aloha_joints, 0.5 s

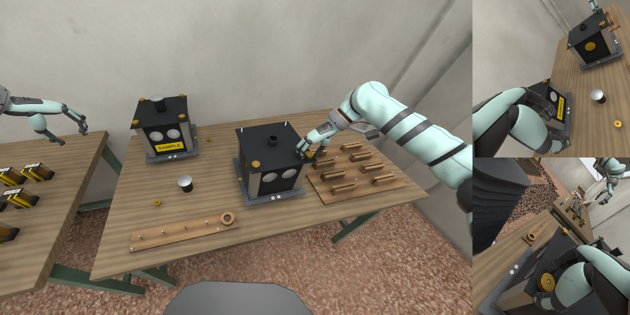R joints 63 58 -45 80 142 -101 -36, 512 -220 996, 0 0 -100, -16 99 0, 33, tips 13 17 104, 17 62 106, 4 63 105. L joints 64 112 -56 104 144 -64 -11, 437 424 1123, 0 0 -100, -82 57 0, 36, tips 13 -15 105, 18 -63 106, 3 -64 105. Torso joints 269. Base. Head 2 42. Camera 127 4 1395, 67 2 -74, 3 -100 0
[1.118, 1.948, -0.970, 1.811, 2.506, -1.125, -0.185, 0.44, 0.013, -0.015, 0.105, 0.018, -0.063, 0.106, 0.003, -0.064, 0.105, 1.107, 1.005, -0.780, 1.398, 2.485, -1.768, -0.635, 0.41, 0.013, 0.017, 0.104, 0.017, 0.062, 0.106, 0.004, 0.063, 0.105, 0.269, 0.000, 0.000, 0.000, 0.033, 0.730]

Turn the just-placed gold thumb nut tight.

[1.118, 1.946, -0.970, 1.810, 2.505, -1.125, -0.184, 0.45, 0.013, -0.015, 0.105, 0.018, -0.063, 0.106, 0.003, -0.064, 0.105, 1.112, 1.010, -0.777, 1.366, 2.504, -1.793, -0.652, 0.40, 0.013, 0.016, 0.104, 0.017, 0.062, 0.106, 0.004, 0.062, 0.105, 0.269, 0.000, 0.000, 0.000, 0.035, 0.729]
